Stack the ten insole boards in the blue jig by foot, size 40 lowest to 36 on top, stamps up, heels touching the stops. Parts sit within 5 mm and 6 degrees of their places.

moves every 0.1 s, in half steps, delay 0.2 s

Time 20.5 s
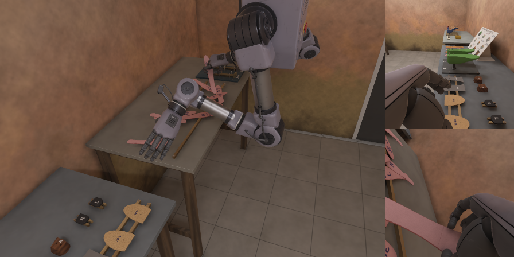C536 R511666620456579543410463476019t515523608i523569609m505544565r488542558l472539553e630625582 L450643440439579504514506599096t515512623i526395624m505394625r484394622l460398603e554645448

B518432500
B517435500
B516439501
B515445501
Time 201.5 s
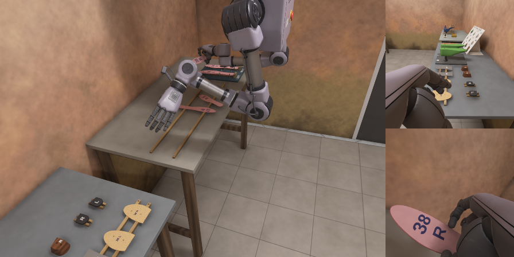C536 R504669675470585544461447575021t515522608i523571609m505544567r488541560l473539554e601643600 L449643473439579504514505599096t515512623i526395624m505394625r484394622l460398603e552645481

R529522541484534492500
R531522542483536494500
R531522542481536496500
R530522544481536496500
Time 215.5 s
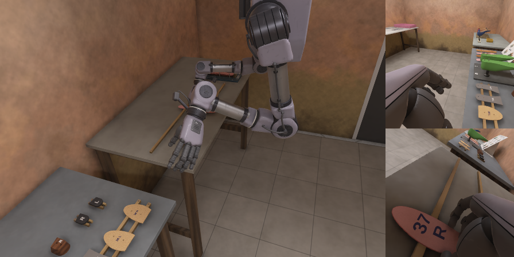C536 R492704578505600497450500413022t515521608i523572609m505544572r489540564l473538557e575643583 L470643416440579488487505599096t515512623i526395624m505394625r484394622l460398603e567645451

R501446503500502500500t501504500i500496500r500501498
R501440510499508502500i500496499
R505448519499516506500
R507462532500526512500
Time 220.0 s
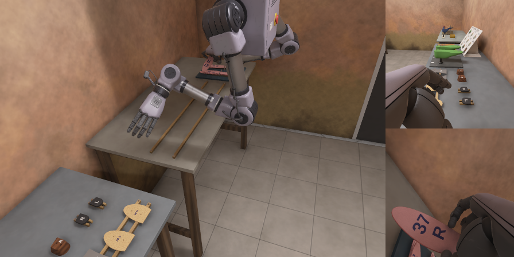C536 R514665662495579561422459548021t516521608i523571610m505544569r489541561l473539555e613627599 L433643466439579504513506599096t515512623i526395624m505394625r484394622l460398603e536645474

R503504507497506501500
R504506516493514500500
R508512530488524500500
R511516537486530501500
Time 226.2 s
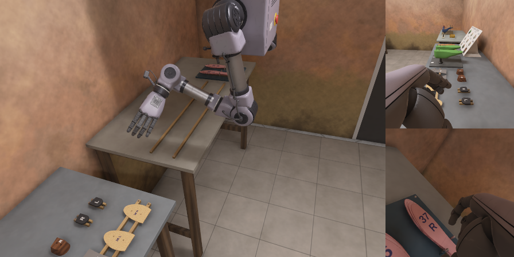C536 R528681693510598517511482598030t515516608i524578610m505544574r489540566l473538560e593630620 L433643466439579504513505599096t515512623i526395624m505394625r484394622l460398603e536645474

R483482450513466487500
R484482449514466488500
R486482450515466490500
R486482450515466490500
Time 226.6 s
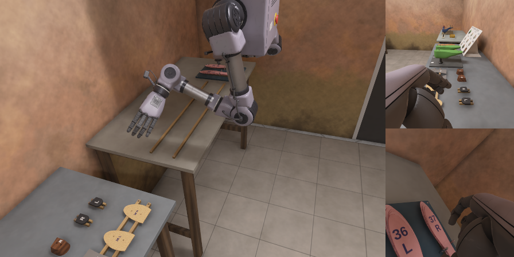C536 R525677683515595529484473595030t515516608i524578610m505544574r489540566l473538560e597633611 L433643466439579504513506599096t515512623i526395624m505394625r484394622l460398603e536645474

R484482449517464491500
R484482449517464491500
R487484448517466494500
R488484451516466496500
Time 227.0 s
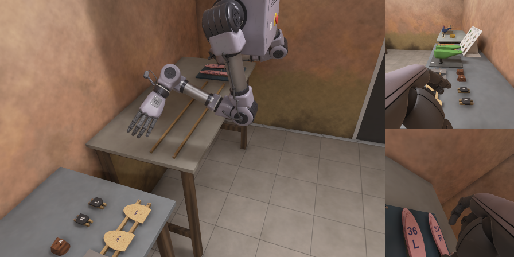C536 R522673674512590542462465586030t515516608i524578610m505544574r489540566l473538560e601634603 L433643466439579504513506599096t515512623i526395624m505394625r484394622l460398603e536645474

R488484451518466497500
R489484452518466497500
R491486457515470498500
R493488468510476499500
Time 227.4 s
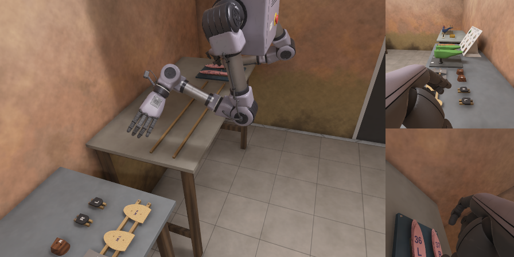C536 R520670664504583556442457569030t515516608i524578610m505544574r489540566l473538560e608632594 L433643466439579504513506599096t515512623i526395624m505394625r484394622l460398603e536645474

R494494483506486501500
R497498493
hold
R500500500
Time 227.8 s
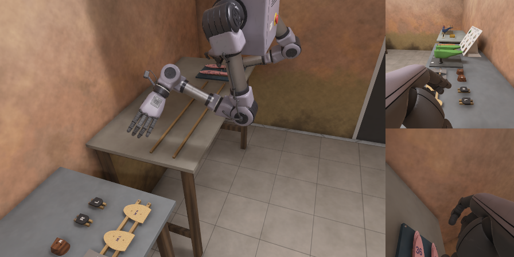C536 R518667658496579562432452556030t515516608i524578610m505544574r489540566l473538560e613629590 L433643466439579504513505599096t515512623i526395624m505394625r484394622l460398603e536645474

hold
R499502497498496499500t500497504i500502503
R497506489496492500500
R496510479491484499500t500498503
R491516469484476500500
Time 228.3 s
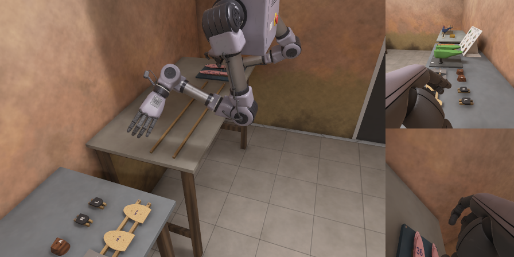C536 R518668658495579561431453556032t515514610i524579612m505544574r489540566l473538560e614629590 L433643466439579504513505599096t515512623i526395624m505394625r484394622l460398603e536645474

R489520463479468499500
R489522461479466497500
R490522459479466497500
R487522460479466497500
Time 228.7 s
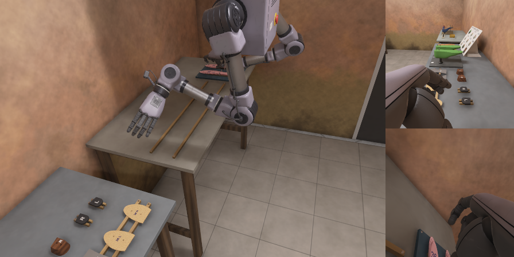C536 R516671652487585552423458549033t515513612i524580613m505544574r489540566l473538560e617626591 L433643466439579504513505599096t515512623i526395624m505394625r484394622l460398603e536645474

R487522460480466495500
R486522461481468493500
R485524458480468490500
R485524458481466489500
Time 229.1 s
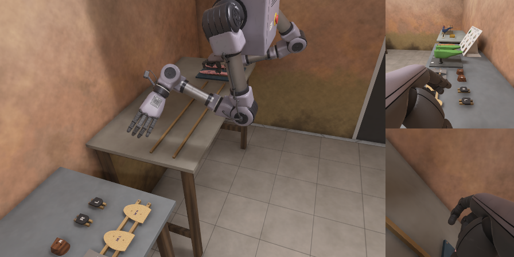C536 R513676641479592532411468532033t515513612i524580613m505544574r489540566l473538560e619624592 L433643466439579504513505599096t515512623i526395624m505394625r484394622l460398603e536645474

R487522460483466490500
R485522458481466489500
R485524458482466487500
R484524460483466485500
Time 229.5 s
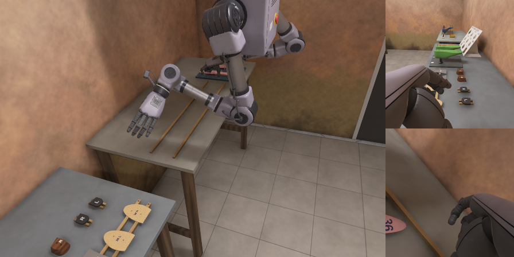C536 R510681632480597515403478513033t515513612i524580613m505544574r489540566l473538560e617625596 L433643466439579504513506599096t515512623i526395624m505394625r484394622l460398603e536645474

R485524458484466484500
R484524457484466484500
R482524456486466485500
R483524459487466483500
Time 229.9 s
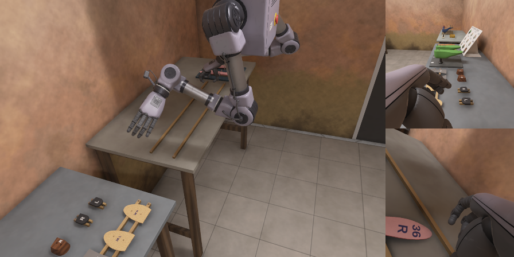C536 R507687623488599501401489491033t515513612i524580613m505544574r489540566l473538560e610629599 L433643466439579504513506599096t515512623i526395624m505394625r484394622l460398603e536645475

R483524459488466481500
R483524459488466481500
R485520463491472483500
R489516472494478487500
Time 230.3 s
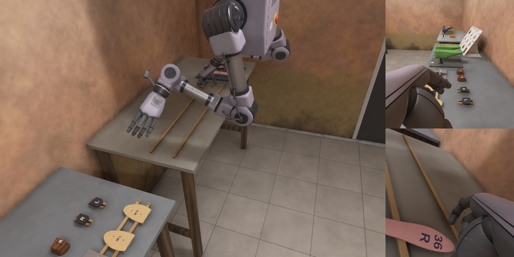C536 R504691615500600492405497470033t515513612i524580613m505544574r489540566l473538560e601635598 L433643466439579504513506599096t515512623i526395624m505394625r484394622l460398603e536645475

R494508483496488491500
hold
hold
R502502501500500500500
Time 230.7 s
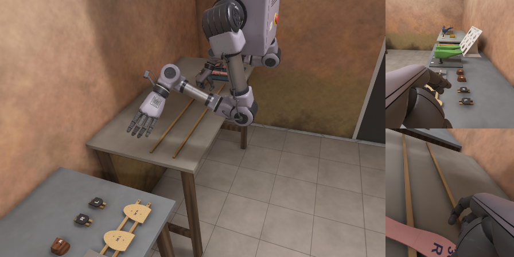C536 R502694608511599488411504455033t515513612i524580613m505544574r489540566l473538560e589642592 L433643466439579504513506599096t515512623i526395624m505394625r484394622l460398603e536645474

hold
hold
hold
hold
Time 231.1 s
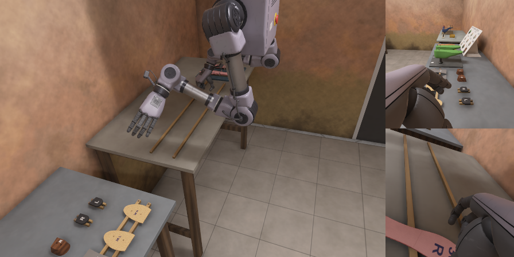C536 R502694608511599488411504455033t515513612i524580613m505544574r489540566l473538560e589641593 L433643466439579504513505599096t515512623i526395624m505394625r484394622l460398603e536645474

R498500499
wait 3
R500508500
R500520500
R499532502
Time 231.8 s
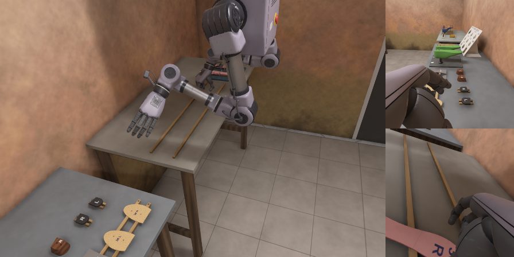C536 R502695608511599488411504455033t515513612i524580613m505544574r489540566l473538560e589642592 L433643466439579504513505599096t515512623i526395624m505394625r484394622l460398603e536645474

R499540502502500501500
R499540502
R500534500
R500520500
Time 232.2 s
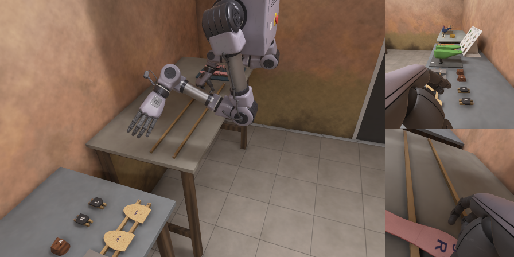C536 R502700609511599488411504455033t515513612i524580613m505544574r489540566l473538560e588642591 L433643466439579504513505599096t515512623i526395624m505394625r484394622l460398603e536645474

R500510500
R500504500
hold
hold
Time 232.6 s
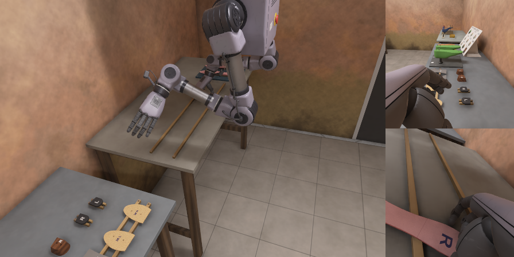C536 R502705608511599488411504455033t515513612i524580613m505544574r489540566l473538560e586643590 L433643466439579504513505599096t515512623i526395624m505394625r484394622l460398603e536645474

Rt500503497i500497497
Rt500505497i499495497
hold
Rt500503498i500496499
Rt500504499i499495500
Rt500506500
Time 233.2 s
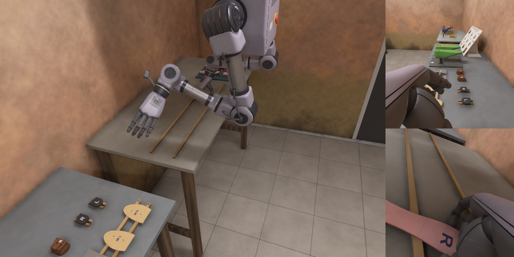C536 R502706609511599488411504455027t515517609i523575610m505544574r489540566l473538560e586643590 L433643466439579504513505599096t515512623i526395624m505394625r484394622l460398603e536645474

Rt500503500i500498499
Rt501505499i500497498m500500498r500500498l500500498
R500498500m500500497r500500497
R500494500t501505499i500496499m500500497l500500497
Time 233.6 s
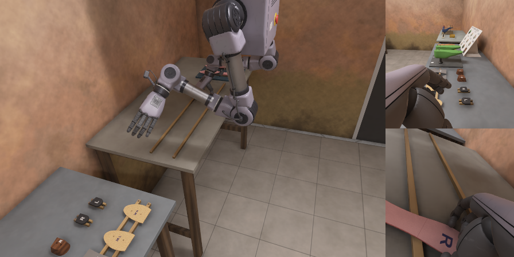C536 R502705609511599488411504455024t515519609i523573610m505544574r489540566l473538560e586643590 L433643466439579504513505599096t515512623i526395624m505394625r484394622l460398603e536645474

R500478500m500500497r500501497
R500458500
R500440504503498502500m500500498l500501498
R501432510510496503500
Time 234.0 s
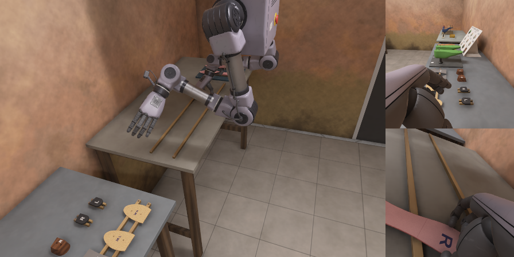C536 R502702608511599488411504455023t515521608i523573609m505544570r489540562l473538556e588642591 L433643466439579504513505599096t515512623i526395624m505394625r484394622l460398603e536645474

R504432521519492504500
R505440531527488505500
R504446540533486508500
R504450540534486509500
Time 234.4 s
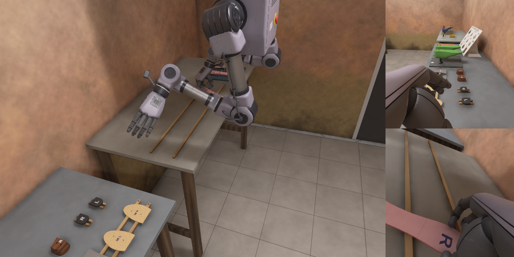C536 R502690611509600496412506453022t515521609i523573609m505544569r489541561l473539555e591641593 L433643466439579504513505599096t515512623i526395624m505394625r484394622l460398603e536645474

R508448542536486510500
R506450541535486512500
R506450541537486513500
R507450544537486513500
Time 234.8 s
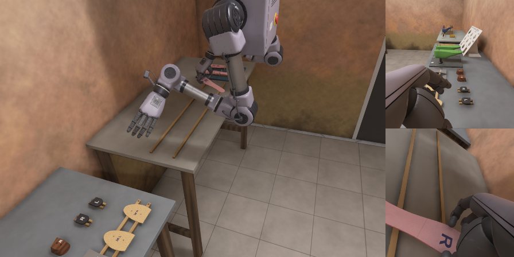C536 R503678621500597524417514446022t515521609i523573609m505544569r489541561l473539555e596638597 L433643466439579504513505599096t515512623i526395624m505394625r484394622l460398603e536645474

R508452542534486513500
R509452543534486513500
R506458536529486513500
R503470525522490511500
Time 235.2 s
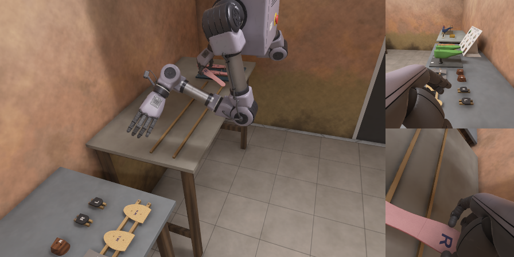C536 R504667631488588547421520442022t515521609i523573609m505544569r489541561l473539555e604632604 L433643466439579504513505599096t515512623i526395624m505394625r484394622l460398603e536645474

R501482517515494507500
hold
R500498500
hold
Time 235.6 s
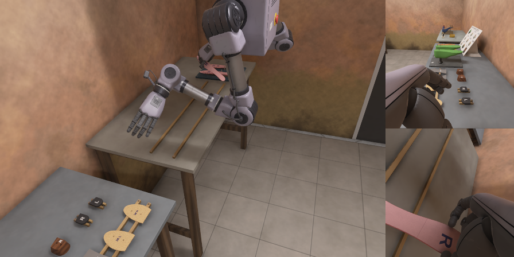C536 R504661637479579558424524440023t515521609i523573609m505544569r489541561l473539555e609626610 L433643466439579504513505599096t515512623i526395624m505394625r484394622l460398603e536645474

hold
B500497500
B500487500
B500472500
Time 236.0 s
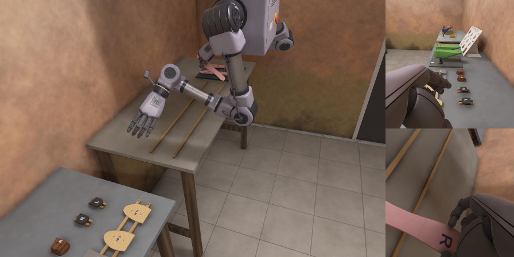C536 R504661637479579558424524440022t515521609i523573609m505544569r489541561l473539555e609626610 L433643466439579504513505599096t515512623i526395624m505394625r484394622l460398603e536645475

B500458500
B500447500
R501500503 B500441499
B500437499
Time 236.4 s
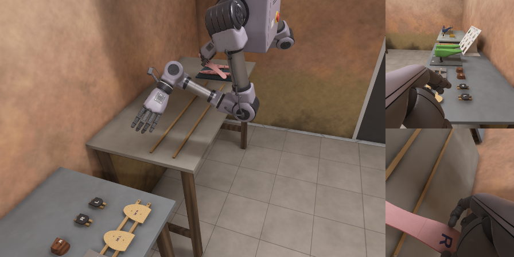C536 R509661648479579558424524440023t515521609i523573609m505544569r489541561l473539555e615626623 L438643477439579504513505599096t515512623i526395624m505394625r484394622l460398603e542645489

B500439499
B500444500
B500454500
B500466500
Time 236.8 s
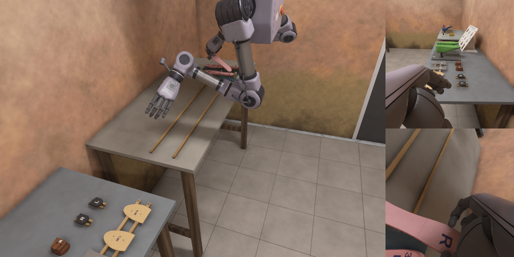C536 R520661672479579558424524440023t515521609i523573609m505544569r489541561l473539555e626626647 L448643501439579504514505599096t515512623i526395624m505394625r484394622l460398603e553645512

B500480500
hold
hold
hold
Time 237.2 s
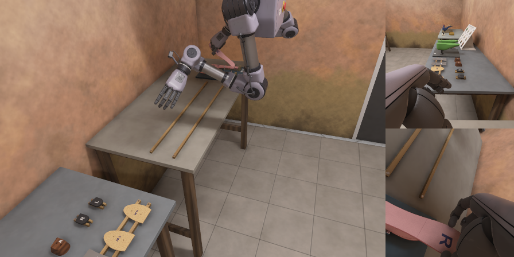C536 R525661684479579558424524440023t515521609i523573609m505544569r489541561l473539555e630626656 L453643513439579504513505599096t515512623i526395624m505394625r484394622l460398603e557645521

hold
Rt499503499m500500499r500500499
hold
hold
